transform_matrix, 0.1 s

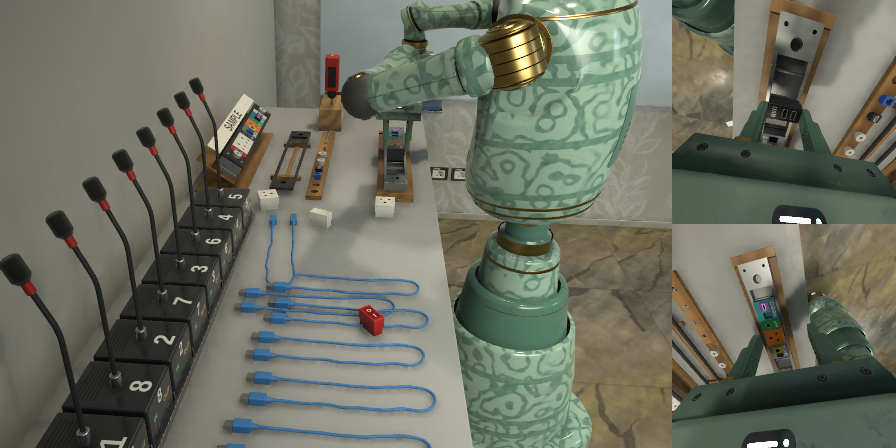R 381 -299 972, 0 1 -100, -95 -31 0, 63. L 355 -94 900, 1 0 -100, 95 31 1, 44. Base. Camera -71 1377 1474, 33 -82 -47, -93 -38 1
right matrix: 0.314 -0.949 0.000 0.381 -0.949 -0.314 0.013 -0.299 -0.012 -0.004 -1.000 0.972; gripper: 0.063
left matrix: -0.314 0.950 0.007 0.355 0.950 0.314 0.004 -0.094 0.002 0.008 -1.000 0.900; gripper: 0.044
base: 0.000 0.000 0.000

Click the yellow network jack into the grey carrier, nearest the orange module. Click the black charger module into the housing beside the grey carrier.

left matrix: -0.313 0.950 0.011 0.362 0.950 0.313 -0.010 -0.119 -0.013 0.007 -1.000 0.898; gripper: 0.034
